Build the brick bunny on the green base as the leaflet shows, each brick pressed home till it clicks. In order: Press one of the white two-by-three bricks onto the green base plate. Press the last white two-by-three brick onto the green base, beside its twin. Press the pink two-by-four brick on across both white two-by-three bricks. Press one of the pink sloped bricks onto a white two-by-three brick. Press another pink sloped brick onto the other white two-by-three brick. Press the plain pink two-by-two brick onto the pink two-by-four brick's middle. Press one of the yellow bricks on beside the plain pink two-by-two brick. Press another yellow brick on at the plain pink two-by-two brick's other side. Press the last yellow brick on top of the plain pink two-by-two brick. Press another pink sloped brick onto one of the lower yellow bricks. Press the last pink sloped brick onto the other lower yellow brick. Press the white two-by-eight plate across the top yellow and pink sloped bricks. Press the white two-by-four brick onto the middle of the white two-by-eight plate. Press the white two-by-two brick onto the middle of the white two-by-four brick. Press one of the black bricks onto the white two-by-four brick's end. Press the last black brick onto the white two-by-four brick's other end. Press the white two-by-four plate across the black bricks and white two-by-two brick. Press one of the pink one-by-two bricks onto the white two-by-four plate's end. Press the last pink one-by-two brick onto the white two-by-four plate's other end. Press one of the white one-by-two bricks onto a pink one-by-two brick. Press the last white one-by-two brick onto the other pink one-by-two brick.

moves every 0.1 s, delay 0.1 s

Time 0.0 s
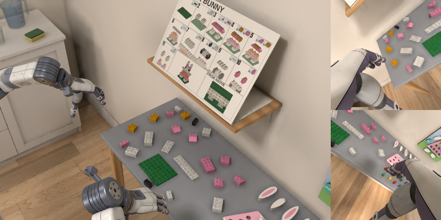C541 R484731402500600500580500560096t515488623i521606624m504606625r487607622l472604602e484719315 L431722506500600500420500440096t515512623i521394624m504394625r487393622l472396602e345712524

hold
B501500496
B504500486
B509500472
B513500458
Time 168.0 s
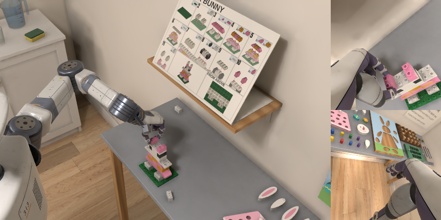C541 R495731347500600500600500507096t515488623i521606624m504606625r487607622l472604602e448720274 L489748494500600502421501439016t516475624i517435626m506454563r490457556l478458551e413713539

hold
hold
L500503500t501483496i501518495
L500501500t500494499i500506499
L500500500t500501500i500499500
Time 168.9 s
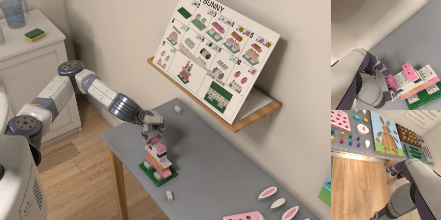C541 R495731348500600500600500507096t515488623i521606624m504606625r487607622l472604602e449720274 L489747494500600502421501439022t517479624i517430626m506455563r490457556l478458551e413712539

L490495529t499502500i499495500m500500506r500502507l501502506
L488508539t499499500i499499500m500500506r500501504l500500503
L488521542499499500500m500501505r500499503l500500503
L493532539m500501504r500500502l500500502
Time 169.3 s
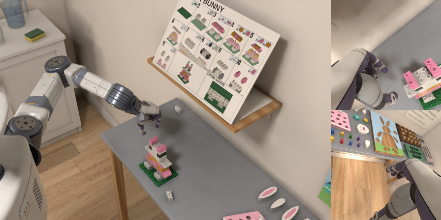C541 R495731347500600500600500507096t515488623i521606624m504606625r487607622l472604602e448720274 L485747506500600502421501439029t515483624i515423625m506456571r490459562l478460556e402709541

L499538535r500500502
L505541533m500500501
L509540534500499500500m500500501r500501501l501500501
L514536537r500501501
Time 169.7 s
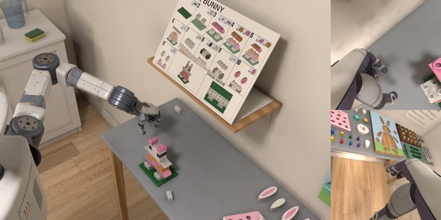C541 R495731347500600500600500507096t515488623i521606624m504606625r487607622l472604602e448720274 L485762521499600501421500438028t515483624i515423625m506456574r490459564l478460558e390707541

L518529539r500501501
L522522542500499499500l500501501
L524515544r500500501
L525508545
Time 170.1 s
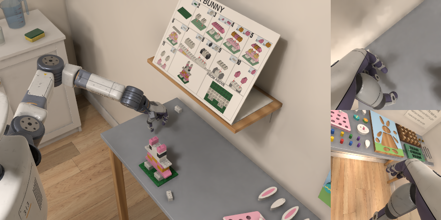C541 R495731347500600500600500507096t515488623i521606624m504606625r487607622l472604602e448720274 L492774538500600500422500437028t515483624i515423625m506456574r490460566l479461559e392708541

L527503546500499500500
L527500546e523507498
L528498546
L528496545501499499500
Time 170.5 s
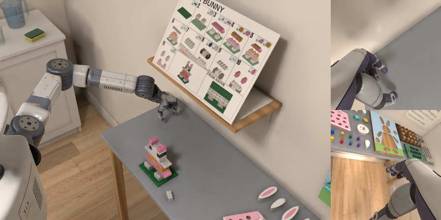C541 R495731347500600500600500507096t515488623i521606624m504606625r487607622l472604602e448719274 L503775557499600500423499437028t515483624i515423625m506456574r490460566l479461560e400712541

L526496542
L520499532
L514502521
L507503510
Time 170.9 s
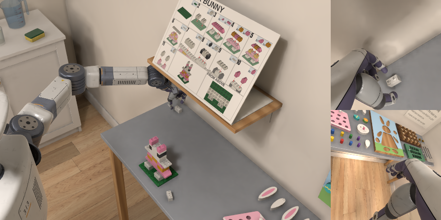C541 R495731348500600500600500507096t515488623i521606624m504606625r487607622l472604602e448719274 L512775573499600500423500436028t515483624i515423625m506456574r490460566l479461560e412716539

hold
hold
hold
L500510500t500495500i500505500
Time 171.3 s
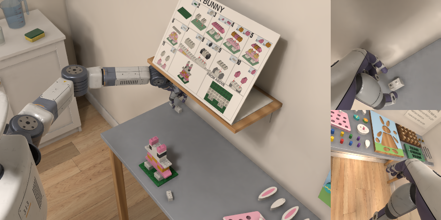C541 R495731347500600500600500507096t515488623i521606624m504606625r487607622l472604602e448719274 L513775575500600501423500436028t515483624i515423625m506456574r490460566l479461560e414717538

L501519500499500500500
L501519500
L500511500t500496500i500504500
L500505499i500504500
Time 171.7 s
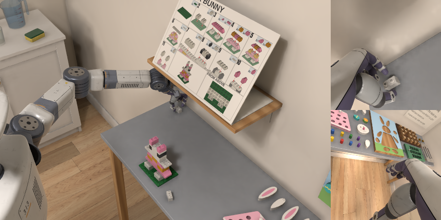C541 R495731348500600500600500507096t515488623i521606624m504606625r487607622l472604602e448719274 L513782575500600500423500436021t515478624i515428625m506456574r490460566l479461560e415719537

Lt500497500i500504500
Lt500496500i500505500
Lt500496500
Lt500496500i500505500
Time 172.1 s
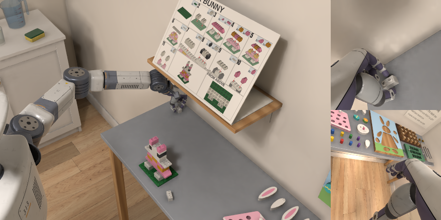C541 R495731347500600500600500507096t515488623i521606624m504606625r487607622l472604602e448719274 L513782575500600500423500436014t515474624i515433625m506456574r490460566l479461560e416719537

L499499500t500496500i500505500
L496491498500502500500t500496500i500505500
L491483494500506500500t499496500i500505500
L479478486500512500500t499496500i500505500
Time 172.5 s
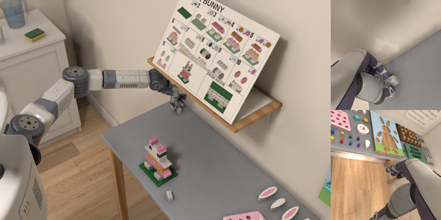C541 R495731347500600500600500507096t515488623i521606624m504606625r487607622l472604602e448719274 L512780574500600500422500438007t516469624i516439626m506456574r490460566l479461560e415719538

L467478478500517500500t500496500i501505500
L459479473500520500500t500496500i501505500
L457481470500522500500t500496500i501505500
L459481467499524500500t500496500i500505500
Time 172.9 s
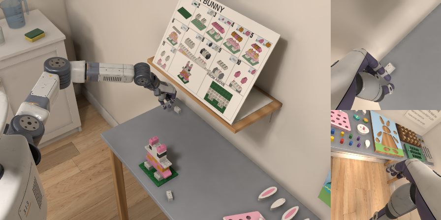C541 R495731347500600500600500507096t515488623i521606624m504606625r487607622l472604602e448719274 L499771565500600501409500458000t515464624i516445626m506456574r490460566l479461560e399711541

L461481465499525500500t500495500i500504500e457479499
L465478463499526500500t500495500
L471476461499526500500t500495500
L480473457499527501500t500494498i501507498m500500499r500500499l500500499
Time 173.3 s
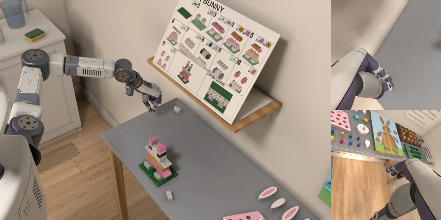C541 R495731347500600500600500507096t515488623i521606624m504606625r487607622l472604602e448719274 L484763550500600501400500493000t515460625i516448626m506456574r490460566l479461560e381702540

L491472455499528501500t501494497i502509497m500500497r500500497l501500497
L500472453499528501500t500496498i501507498
L506474452499527500500m500500497r500500497l501500497
L509477450499526500500m500500497r500500497l500499498
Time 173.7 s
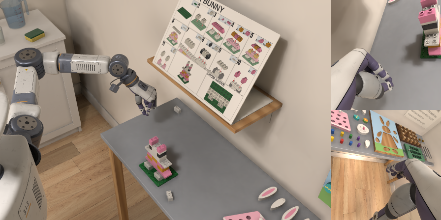C541 R495731347500600500600500507096t515488623i521606624m504606625r487607622l472604602e448719274 L481751531500600500405500531000t515460624i517449626m506456572r490460563l479461557e376700539

L511479449499525500500t501496499i501504499m500500497r500499498
L512481448500524501500l500499499
L512483450500522500500r500499499
L511486451499521500500
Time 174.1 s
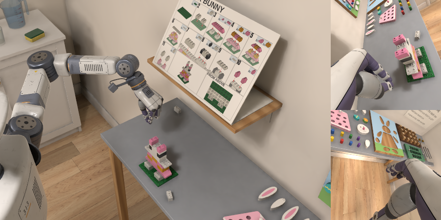C541 R495731347500600500600500507096t515488623i521606624m504606625r487607622l472604602e448719274 L485743510500600501422499562000t515461625i517449625m506456568r490459561l479460555e387704541

L510489454499519500500t500496498
L508497468500513500500
L505504482500507500500
L501505493
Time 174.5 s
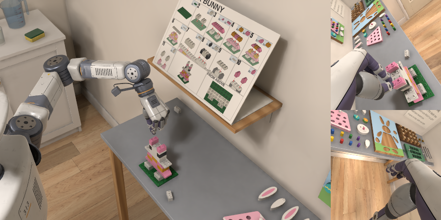C541 R495731347500600500600500507096t515488623i521606624m504606625r487607622l472604602e448719274 L489740494500600501438500579000t515461624i517450625m506456568r490459561l479460555e401708541

hold
L500500500500500500500
hold
Lt500496499i500503499
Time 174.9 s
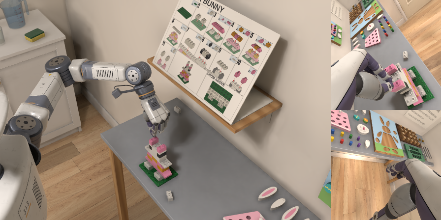C541 R495731347500600500600500507096t515488623i521606624m504606625r487607622l472604602e448719274 L490741493500600500439500580000t515461624i517450625m506456568r490459561l479460555e403709541

L500500501
L500499502
L499498508500497500500t500501499i500497500m500500501r500500501l500500501
L499497517500492500500t500508500i499488501m500500504r500500502l500500502
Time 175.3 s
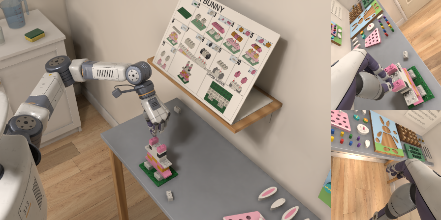C541 R495731347500600500600500507096t515488623i521606624m504606625r487607622l472604602e448719274 L490740493500600500439500579000t515461624i517450625m506456568r490459561l479460555e403709541

L499503532500485500500t500513500i499483501m500500506
L499511544500480500500t500512500i498483500r500500502l500500502
L499519550500477500500t500507500i499490499r499500502l500500502
L500524550500475500500
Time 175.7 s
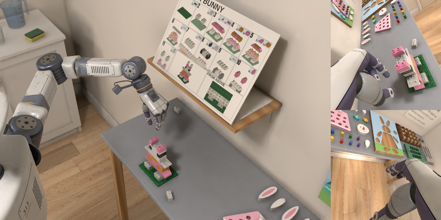C541 R495731347500600500600500507096t515488623i521606624m504606625r487607622l472604602e448719274 L489743507500600500423500563014t515473624i515433626m506456574r490459563l478460557e395707541

L503529547500474500500r500500502
L505533543500473500500l500501501
L508537540501472500500r500501501
L511539538501471500500t500499500r500501501
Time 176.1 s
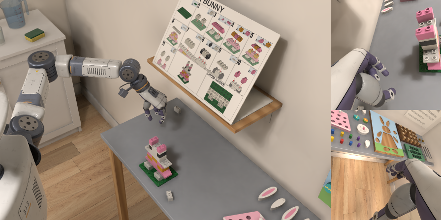C541 R495731347500600500600500507096t515488623i521606624m504606625r487607622l472604602e448719274 L490755527499600499405500530016t515475624i515431625m506456574r490459565l478460559e387704541

L515538537501471499500
L519534538501472499500l501500500
L522527541500472500500
L525519544500472500500
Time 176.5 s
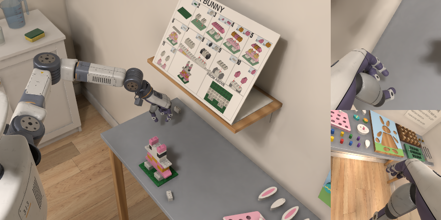C541 R495731347500600500600500507096t515488623i521606624m504606625r487607622l472604602e448719274 L496770543499600500401499490015t515474624i515431625m506456574r490460566l479461559e390706541

L527511546501473499500
L528505547501474500500e533513497
L527500547501476500500e535512494
L526497544501478500500e538511493
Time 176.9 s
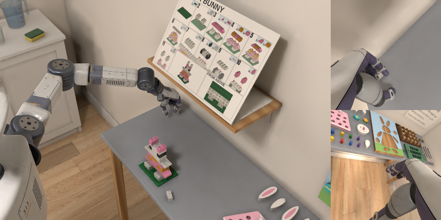C541 R495731347500600500600500507096t515488623i521606624m504606625r487607622l472604602e448719274 L506775563500600499412499453015t515474624i515431625m506456574r490460566l479461559e402713541

L518503532501484500500e529510493
L513504520501490500500
L506503509501495500500
hold
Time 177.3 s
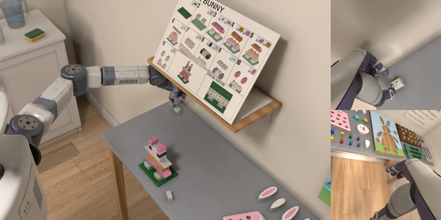C541 R495731347500600500600500507096t515488623i521606624m504606625r487607622l472604602e448719274 L513776575499600500423499436015t515474624i515431625m506456574r490460566l479461559e414717538

L501499500
hold
hold
hold
L499501498
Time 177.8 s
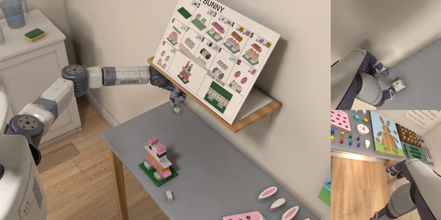C541 R495731347500600500600500507096t515488623i521606624m504606625r487607622l472604602e448719274 L513775575500600500423500436015t515474624i515431625m506456574r490460566l479461559e415717538

L499504496499501499500
L499511497
L499517499
L500517500
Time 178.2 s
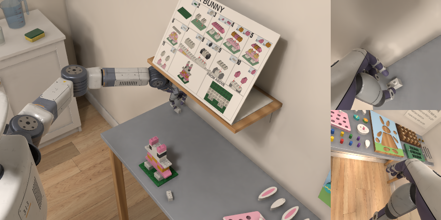C541 R495731347500600500600500507096t515488623i521606624m504606625r487607622l472604602e448719274 L513778574500600499423500436015t515474624i515431625m506456574r490460566l479461559e414717538

L500511500
L500505500
hold
L500500500
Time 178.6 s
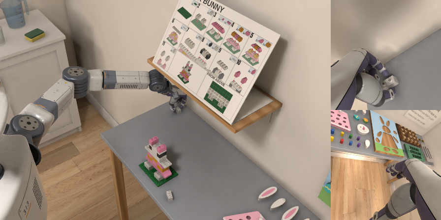C541 R495731347500600500600500507096t515488623i521606624m504606625r487607622l472604602e448719274 L513782574500600499423500436015t515474624i515431625m506456574r490460566l479461559e415719538

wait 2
L500500500t500497500i500503500
hold
Lt500497500i500503500
Lt500497500i500504500
Lt500497500
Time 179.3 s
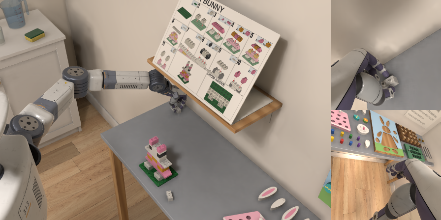C541 R495731347500600500600500507096t515488623i521606624m504606625r487607622l472604602e448719274 L513782574500600499423500436011t515471624i515434625m506456574r490460566l479461559e415719538

Li500504500
Lt500497500i500504500
Li500504500
Lt500497500i500504500
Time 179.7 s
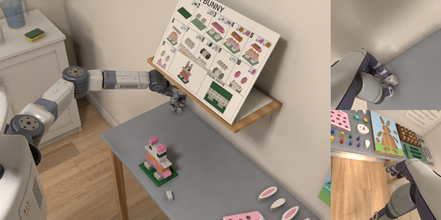C541 R495731347500600500600500507096t515488623i521606624m504606625r487607622l472604602e448719274 L513782574500600499423500436005t515468624i516439626m506456574r490460566l479461559e415719538

Li500504499
Lt501489497i502512496m500500498r500500498l500500498
Lt502481493i504520492m500500497r500500497
L498496499500501500500t502478492i504521491m500500497l501500497
L495488497500504500500t502478492i503522491m500500497r500500497
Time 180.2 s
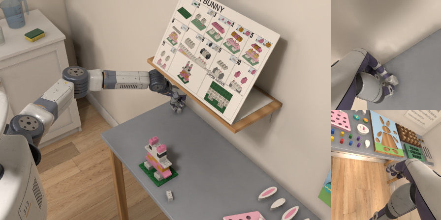C541 R495731347500600500600500507096t515488623i521606624m504606625r487607622l472604602e448719274 L513782574500600499423500436003t515466624i516441625m506456573r490460564l479461558e415719538

L486482490500508500500m500500497r500500497l501499498
L474481481500514500500t504479492m500500497r500500497l500500498
L464482473500519500500t508480492i494520490m500500497r500500497l500500498
L460482469500522500500t512481493i493520490m500500497l500500498
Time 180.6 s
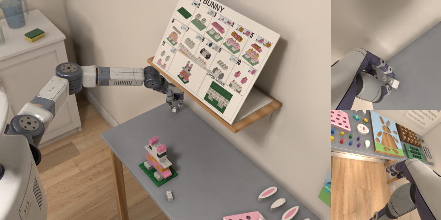C541 R495731347500600500600500507096t515488623i521606624m504606625r487607622l472604602e448719274 L507776570500600500416500446000t509463623i527445625m506456569r490460561l479460555e406715540

L461482467500524501500t513482493m500500497r500499497l500499498
L463480465499525501500t514480492i499521490m500500497l500499498
L467478463499525500500i503519492m500500497
L472474461499526500500t503477491m500499498r499499499l500499499
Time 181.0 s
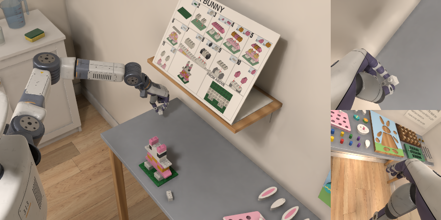C541 R495731347500600500600500507096t515488623i521606624m504606625r487607622l472604602e448719274 L491769556500600501403500476003t518467624i516442625m506456565r490459558l479460552e388705541

L479471460499527500500e479493497
L486470458499527501500i501521491m500499499r500499499l500499499
L493470455499527501500
L499472454499527500500
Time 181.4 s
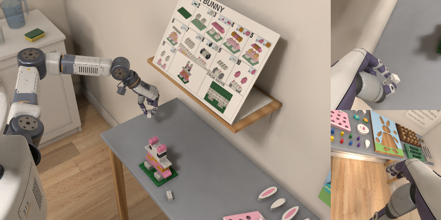C541 R495731347500600500600500507096t515488623i521606624m504606625r487607622l472604602e448719274 L482757540500600500401500513003t520466624i519441626m506455563r490459557l478459551e377700540

L503475452499527500500i500522490r500499499
L506478450500525500500
L509480449500524500500
L510482450499523501500t501479492i504520492r499499500
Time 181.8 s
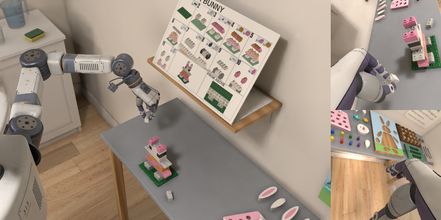C541 R495731347500600500600500507096t515488623i521606624m504606625r487607622l472604602e448719274 L483746520500600501412500548003t519466624i516442625m506455563r490458556l478458551e382702540

L511485451499522501500
L512487452499520500500
L510493461500516500500t500479492i502522490
L506501476500510500500
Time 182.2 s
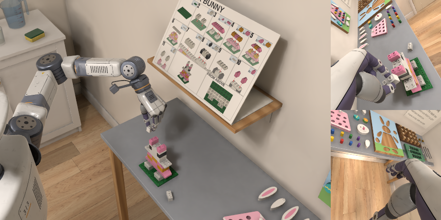C541 R495731347500600500600500507096t515488623i521606624m504606625r487607622l472604602e448719274 L488740499500600500432500573003t519466624i519441626m506455563r490457556l478458551e397707541

L503505489500505500500
hold
L500501500499500500500
L500500500
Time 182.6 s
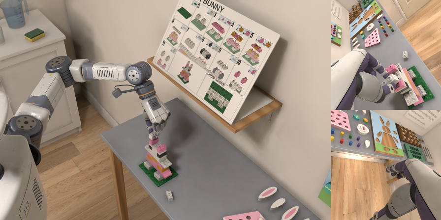C541 R495731347500600500600500507096t515488623i521606624m504606625r487607622l472604602e448719274 L490740493500600501440499580003t519466624i516442625m506455562r490457556l478458551e403709541

hold
L500500500500502499500
L499501502502510497500t500479492i504521491
L498502503503517494500
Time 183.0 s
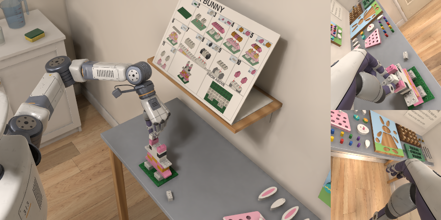C541 R495731347500600500600500507096t515488623i521606624m504606625r487607622l472604602e448719274 L490740493500600500440500580003t519466624i516442625m506455562r490457556l478458551e403709541

L498503502502514496500
L498505501
L500505500
L501505500
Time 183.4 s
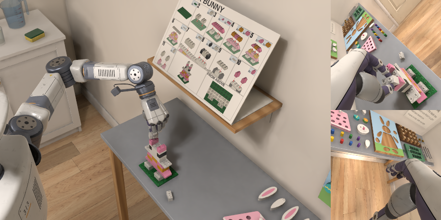C541 R495731347500600500600500507096t515488623i521606624m504606625r487607622l472604602e448719274 L489742494506600502455501589002t515465624i520441626m506455562r490457556l478458551e403710541

L502504500
L502502500t506479492i500522490
L500501501
L498501502
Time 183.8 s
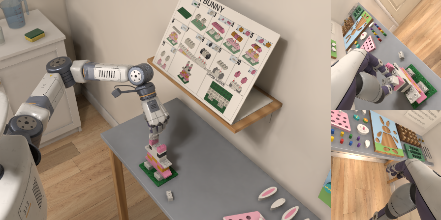C541 R495731347500600500600500507096t515488623i521606624m504606625r487607622l472604602e448719274 L490743494506600502455501589002t514465624i518441626m506455562r490457556l478458551e403710541

L498501499i504521491
L498501497
L500501498
L502502500
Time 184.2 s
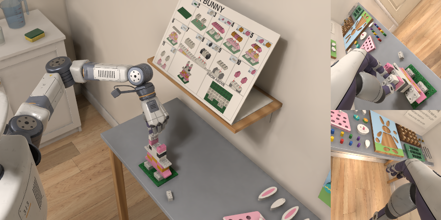C541 R495731347500600500600500507096t515488623i521606624m504606625r487607622l472604602e448719274 L489743493506600502455501589003t518466624i516442625m506455562r490457556l478458551e403710541

L502506501
L501509501t500478492
L500508501
hold
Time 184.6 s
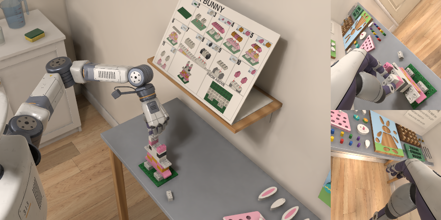C541 R495731347500600500600500507096t515488623i521606624m504606625r487607622l472604602e448719274 L489744493506600502455501589003t519466624i516442625m506455562r490457556l478458551e403710541

L501506501500500500500
hold
Lt499479492
L501504501t499489496i502511496
L501502500t501500500i500501500
L501501500t500502500i500498500
